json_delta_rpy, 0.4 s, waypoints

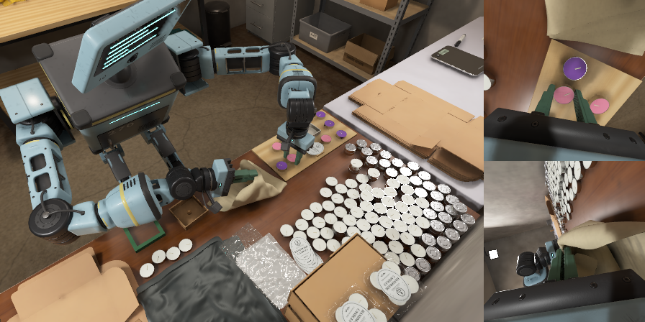R 569 176 106, 29 92 -25, -8 -24 -97, 3. L 541 368 25, -1 1 -100, -98 -18 1, 36. Base. Camera 988 -159 789, -53 38 -76, 60 80 -2

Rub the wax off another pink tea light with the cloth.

{"right": {"position": {"x": 0.1, "y": -0.3, "z": 0.1}, "rotation": {"roll": -0.1, "pitch": 0.0, "yaw": 0.0}, "grip": 0.04}, "left": {"position": {"x": -0.1, "y": 0.1, "z": 0.3}, "rotation": {"roll": 0.0, "pitch": -0.1, "yaw": 0.2}, "grip": 0.42}, "base": {"forward": -0.3, "left": -0.1, "turn_left": 0.0}}
